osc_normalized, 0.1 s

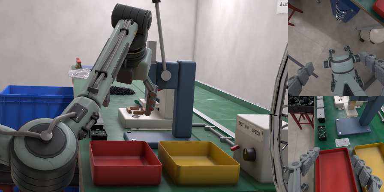R 654 -338 145, 50 38 -77, 46 -88 -14, 88. L 481 5 276, 0 0 -100, 0 -100 0, 116. Camera -122 -921 309, 81 56 -15, 57 -82 5

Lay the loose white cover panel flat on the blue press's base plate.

[0.122, 0.060, -0.049, -0.028, -0.023, 0.091, -0.49, 0.000, 0.000, 0.000, 0.000, 0.000, 0.000, -1.00]
